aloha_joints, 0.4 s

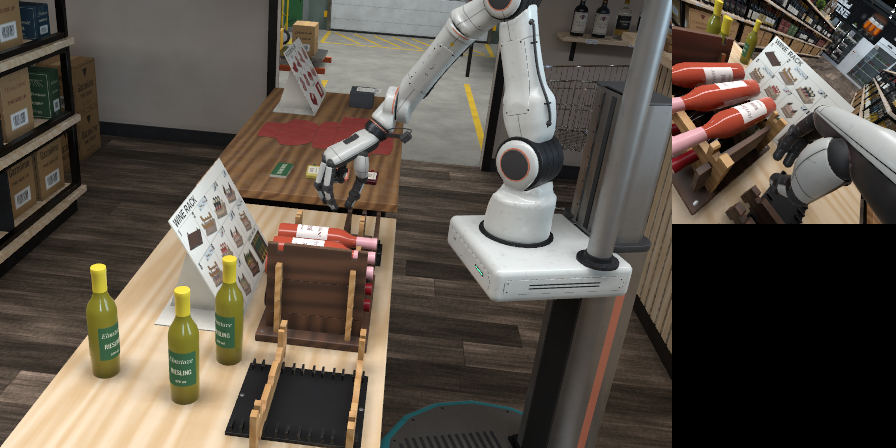R joints 56 11 132 56 44 -127, 417 -281 196, 4 4 -100, 100 7 4, 20, tips 22 46 176, 34 87 178, 9 87 178, -14 57 93, -30 55 84. Torso joints 584. Base. Camera 796 1380 897, -20 -89 -41, -98 19 6
[0.982, 0.198, 2.297, 0.982, 0.768, -2.221, 0.15, 0.022, 0.046, 0.176, 0.034, 0.087, 0.178, 0.009, 0.087, 0.178, -0.014, 0.057, 0.093, -0.030, 0.055, 0.084, 0.584, 0.000, 0.000, 0.000]

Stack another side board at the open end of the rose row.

[1.107, 0.297, 2.273, 1.247, 0.577, -2.240, 0.15, 0.022, 0.046, 0.176, 0.034, 0.086, 0.178, 0.009, 0.087, 0.178, -0.014, 0.057, 0.094, -0.030, 0.055, 0.084, 0.584, 0.000, 0.000, 0.000]
